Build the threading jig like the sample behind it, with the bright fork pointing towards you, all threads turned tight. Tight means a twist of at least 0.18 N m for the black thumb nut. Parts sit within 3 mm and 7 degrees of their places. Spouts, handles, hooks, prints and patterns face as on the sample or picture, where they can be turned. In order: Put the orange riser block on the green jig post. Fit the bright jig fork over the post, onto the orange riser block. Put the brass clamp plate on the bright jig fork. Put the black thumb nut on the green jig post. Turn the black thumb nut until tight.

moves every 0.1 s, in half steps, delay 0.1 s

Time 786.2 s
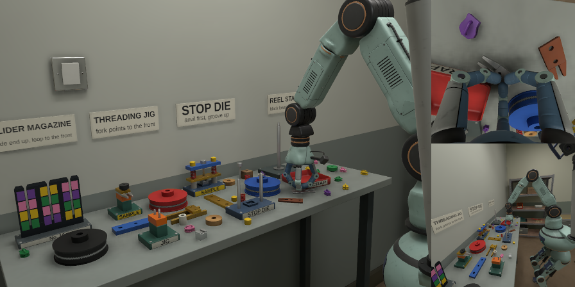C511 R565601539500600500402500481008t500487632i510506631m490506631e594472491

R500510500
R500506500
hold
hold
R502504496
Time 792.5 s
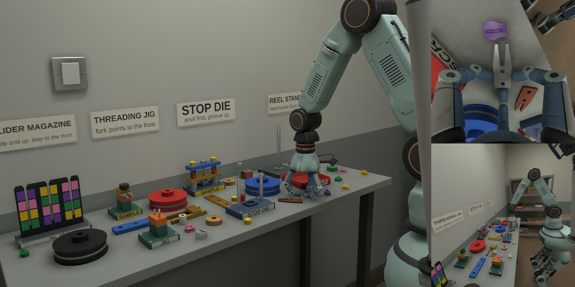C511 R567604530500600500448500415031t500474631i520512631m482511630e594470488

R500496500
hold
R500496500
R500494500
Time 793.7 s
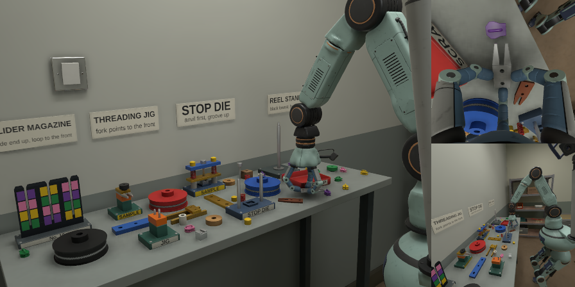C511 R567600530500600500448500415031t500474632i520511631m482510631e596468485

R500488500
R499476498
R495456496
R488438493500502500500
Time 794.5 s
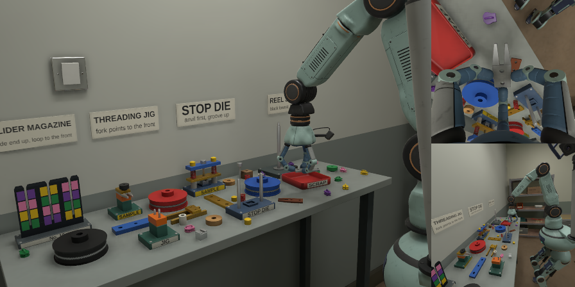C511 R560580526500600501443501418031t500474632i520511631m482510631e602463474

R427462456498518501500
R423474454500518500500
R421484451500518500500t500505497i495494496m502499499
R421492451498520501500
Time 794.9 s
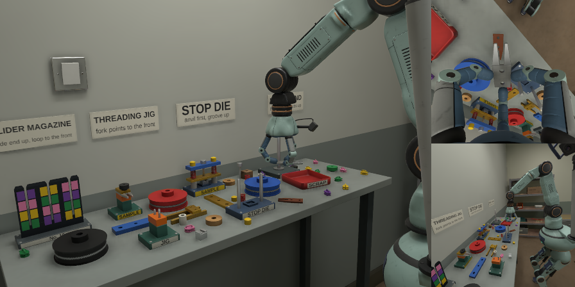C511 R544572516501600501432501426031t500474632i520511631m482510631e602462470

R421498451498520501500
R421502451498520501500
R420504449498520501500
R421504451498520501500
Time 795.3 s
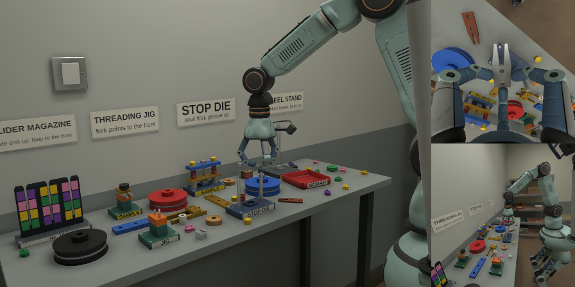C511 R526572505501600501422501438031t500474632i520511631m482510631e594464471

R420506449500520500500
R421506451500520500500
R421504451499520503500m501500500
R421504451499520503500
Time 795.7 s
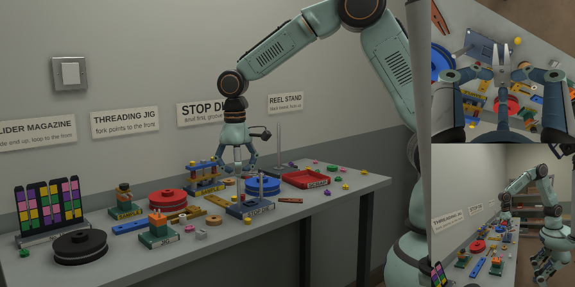C511 R509573494501600501413502451031t500474632i520511631m482510631e583469471

R421504451498520501500
R421504451500520500500
R421506451500520500500
R420506449499520503500
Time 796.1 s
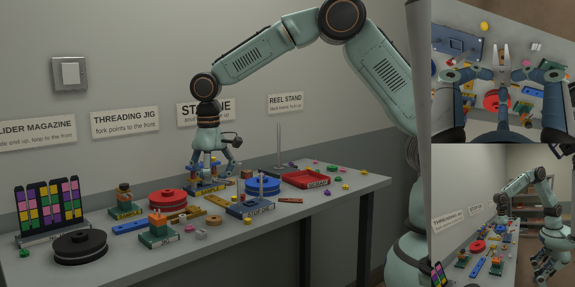C511 R491574483501600501406502465031t500474632i520511631m482511631e571476469

R421506451499520503500
R422508452500520500500
R422510452500518500500
R425512453501518502500
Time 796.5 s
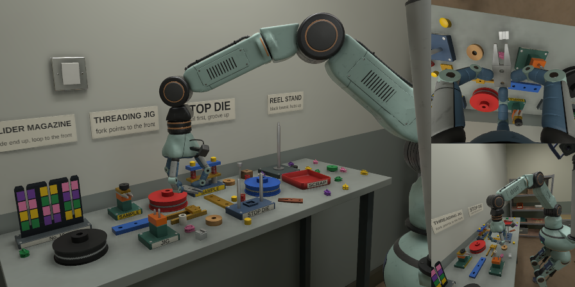C511 R473576472502600501402502480031t500474632i520511631m482511631e557486465

R433514458499516503500
R444516464498514501500
R463518476500510500500
R481516489
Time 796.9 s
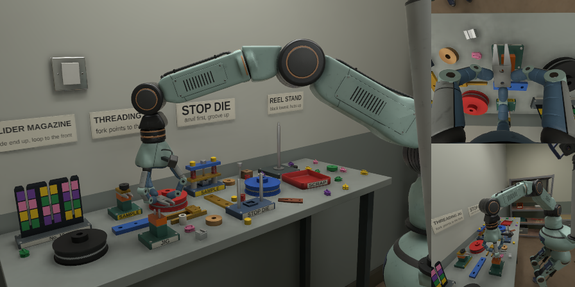C511 R460579463502600501400502491031t500474632i520511631m482511631e545500460

R493508497
hold
R500500500
hold
hold
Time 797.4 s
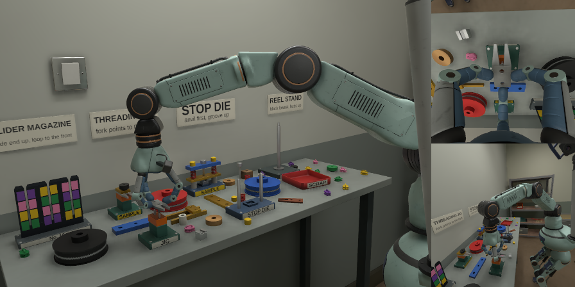C511 R458581463501600501400501492031t500474632i520511631m482511631e543503459

R500502500503502501500
R500504500506502501500
R500506500504500502500
R500506500504500502500
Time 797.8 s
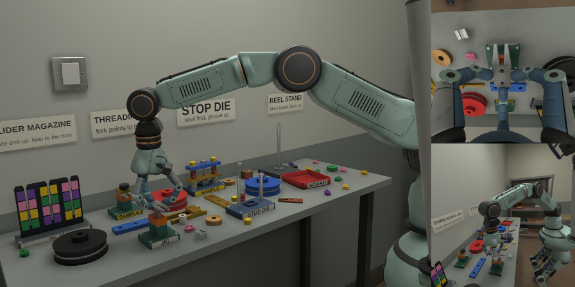C511 R458582463501600503400501493031t500474632i520511631m482511631e543503459

R500508500
R499508498
R500510500
R500510500
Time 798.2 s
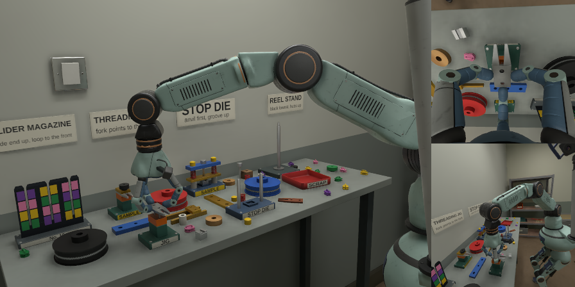C511 R458583463500600505400500493031t500474632i520511631m482511631e543503458

R500512500
R500512500
R500512500
R500512500
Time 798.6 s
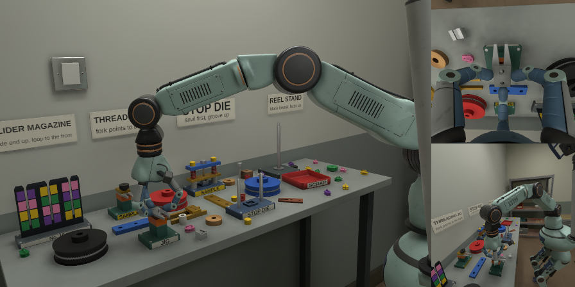C511 R458586463500600505400500493031t500474632i520511631m482511631e543503458

R500510500
R500506500
hold
R500502500
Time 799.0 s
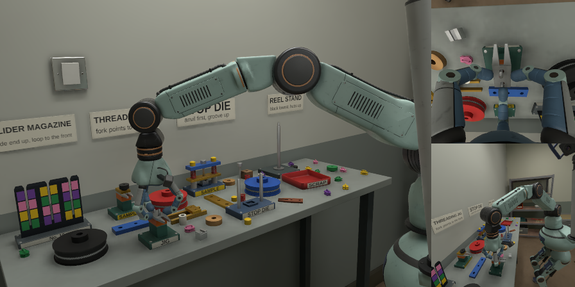C511 R458588463500600505400500493031t500474632i520511631m482511631e542504458

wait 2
Rt500503499i497496498m500499500
Rt500500501i499500500m501500500
Rt500498500i502501500m498501500
Rt500495500i504502500m496502500
Ri504502500m496502500
Rt500498500m496503501
Rt500501500i502502501m496502501
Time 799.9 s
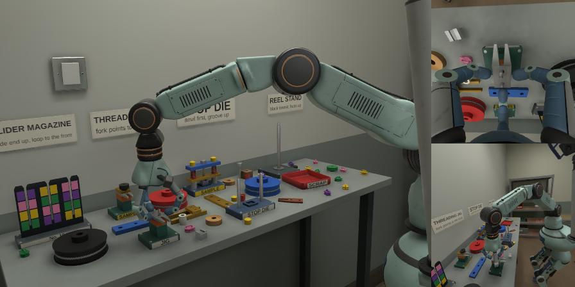C511 R458588463500600505400500493039t500469632i523513631m478512631e542504458

Rm497502501
hold
Ri501501501
hold
R500494500m499500501
R500486500
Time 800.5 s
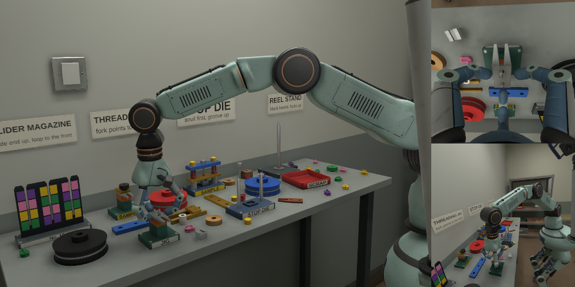C511 R458588463500600505400500493042t500470632i525515632m475514632e542504458

R501472502
R502454503500498500500
R509448513499488498500t500499501i501500500m499501500
R517456527499476498500
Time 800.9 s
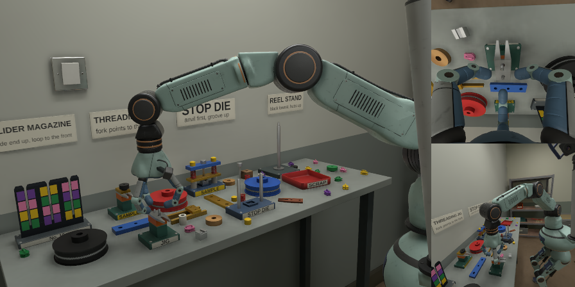C511 R458582463500600505400500493043t500470632i525515633m474514633e544502459

R524472542498466501500
R532494553498456501500
R536510560497450499500
R537520562499448498500
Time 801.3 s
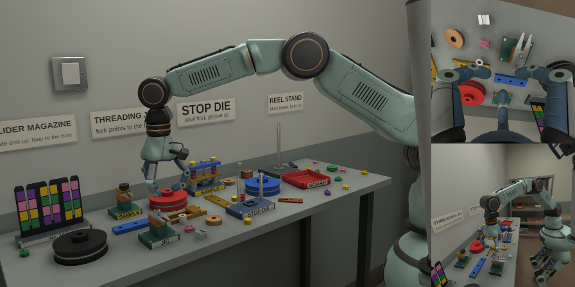C511 R463576471499600503405500468045t500469633i526515633m474515633e549495463

R537526562499448498500
R534530561499450498500
R534532561499450498500
R536536560499450498500
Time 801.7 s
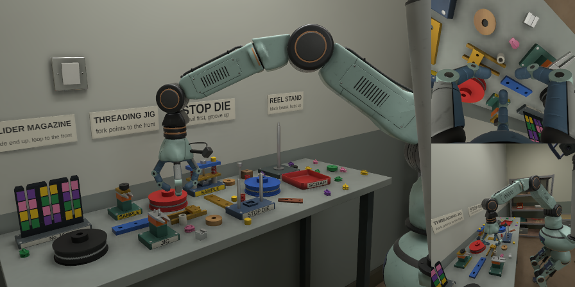C511 R471581485499600501425500434045t500469633i526515633m473515633e554491470

R532538553499454498500
R524538542499464498500
R516532528500476500500
R509526513500488500500
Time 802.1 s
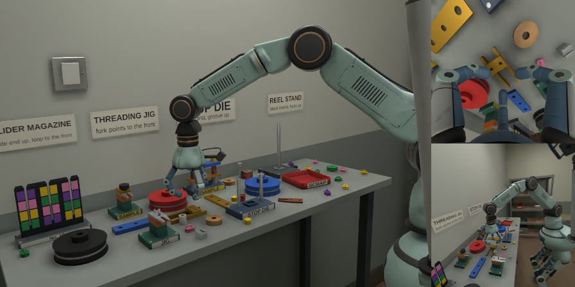C511 R478589496500600500451500413045t500469633i526515633m473515633e555491476

R503516505500496500500
hold
R500502500
hold
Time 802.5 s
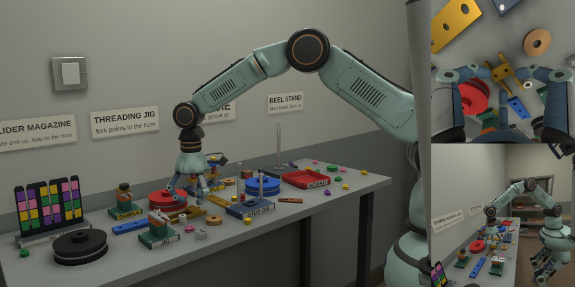C511 R479593498500600500456500410045t500469633i526515633m473515633e555492477

hold
R502506499
R501514497
R502524496502498499500
R503528498
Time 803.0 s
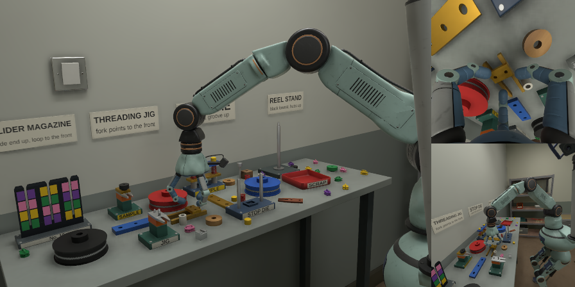C511 R480595498500600500456500410045t500469633i526515633m473515633e555493477

R502522499500500500500
R500516500
R500514500
R500510500
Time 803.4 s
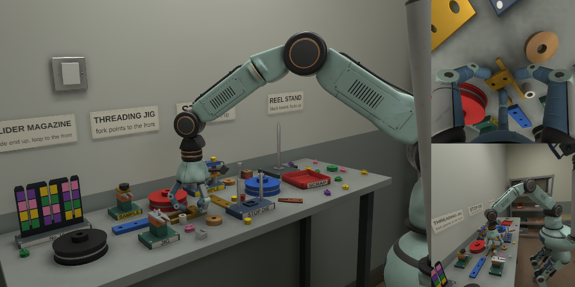C511 R480600498500600500456500410045t500469633i526515633m473515633e553494477

R500506500
R500502500
hold
hold
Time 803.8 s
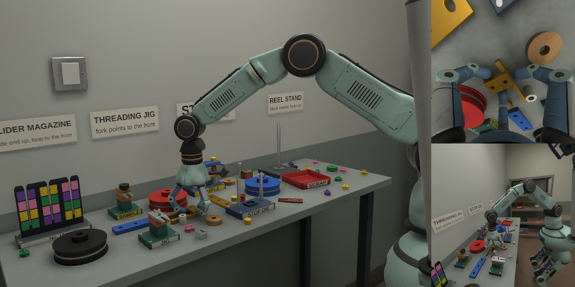C511 R480601498500600500456500410045t500469633i526515633m473515633e553495477

Rt500507500i496498500m505497500
hold
Ri496498500
Rt500504500i496497500m505497500
Rt500498500i496497500m501500500
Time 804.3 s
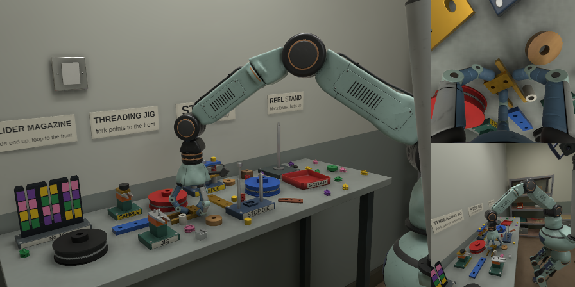C511 R480601498500600500456500410034t500476633i522513633m478513633e553495477

Ri496497500
Rt500498499i495498500m499500499
Ri495498500
Ri495498500
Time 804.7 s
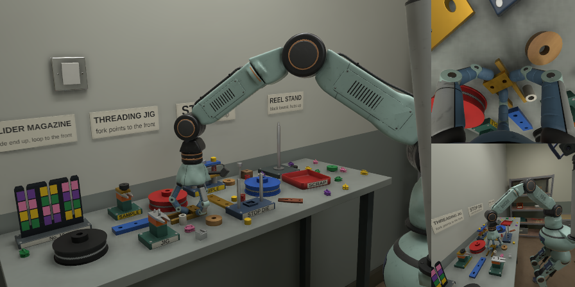C511 R480601498500600500456500410031t500474633i517510633m478513633e553495477

Ri496497500
Rt500502499i498499498m502499499
Rt500504499i496497497m505497498
Rt500506498i493496495m507496497
Ri492495494m507496496
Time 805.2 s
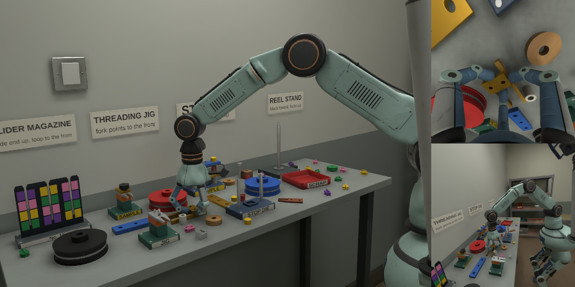C511 R480601497500600500456500410028t500476632i515509633m480512632e553495477

Rt500505498
Rm505495497
hold
hold
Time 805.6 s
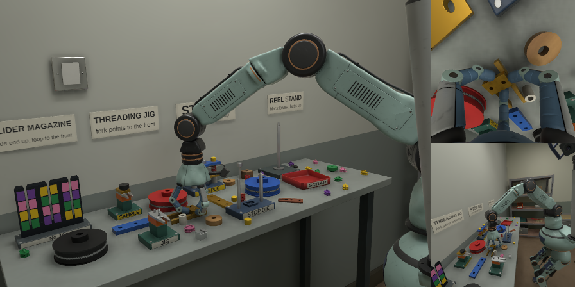C511 R480601497500600500457500410026t500477632i515508632m481513631e553495477

R499498503
R499496503
R499494503
R498492501
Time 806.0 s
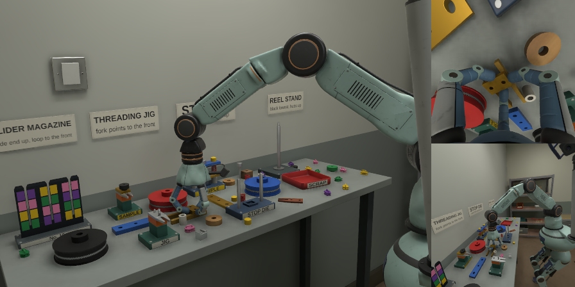C511 R480601497500600500457500410026t500477632i515508632m481513632e553495477

R498490501
R500490500t500503498i497499499m503497498
R500486500
R500484500
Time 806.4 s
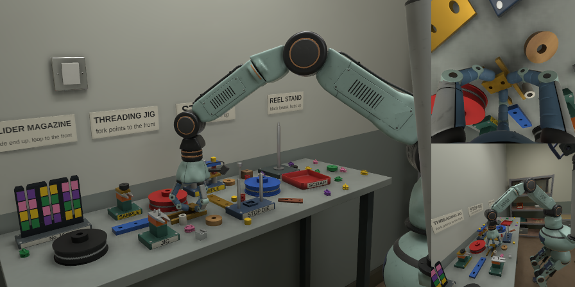C511 R480599498500600500456500410026t500476632i513508631m480512632e553494477

R500490500i496498498m505497497
Rt500504498i496497497m506496497
Rt500505498i495497497
hold
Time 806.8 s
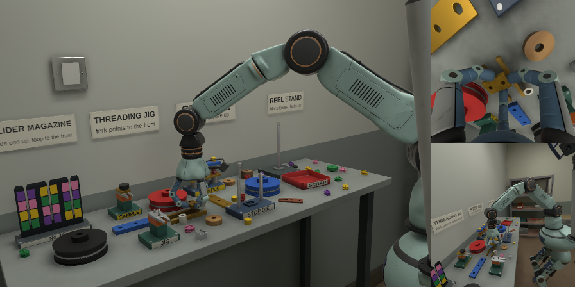C511 R480597498500600500456500410026t500477632i513508632m480512632e554493477

R500498500
R500490500t500505497m506496496
R498480497
R493468485
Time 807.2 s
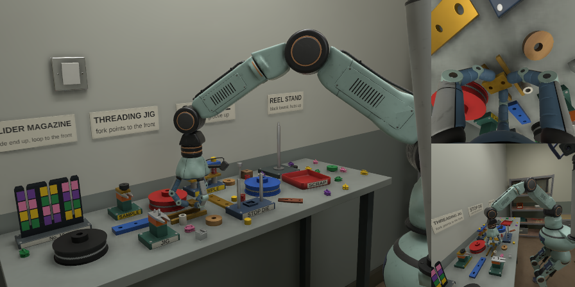C511 R480596498500600500456500410025t500477632i513508632m480512632e554493477

R486456471
R477454448501498502500
R467456429
R462464418503500501500
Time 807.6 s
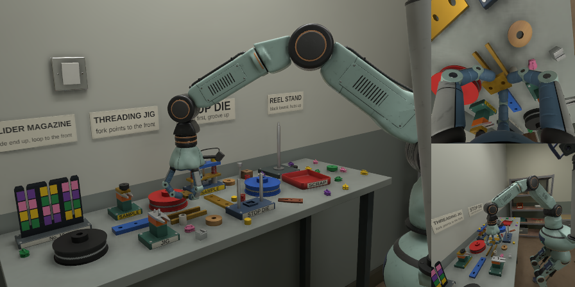C511 R477588491499600501457500410025t500477632i513508632m480512631e555490473

R460472414503500501500
R460478412501498502500
R462482418501498502500
R465488427502500503500
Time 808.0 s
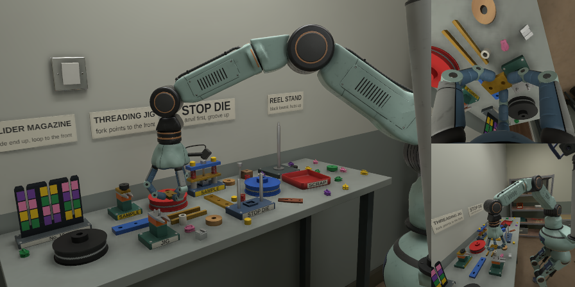C511 R467581470498600503458502409025t500477632i513508632m480512631e552492464

R472498442
R482504461
R491508482500498500500
R497506495
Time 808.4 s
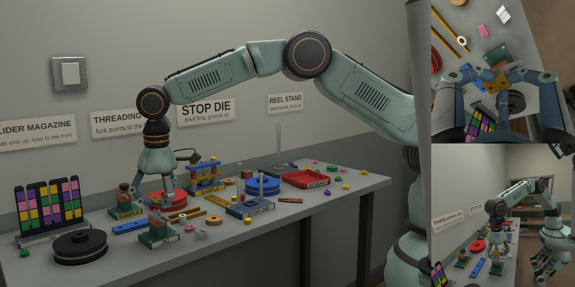C511 R462580459498600504458502409025t500477632i513508632m480512631e548496458

hold
hold
Ri496497498
R500500500
R500504500500502500500
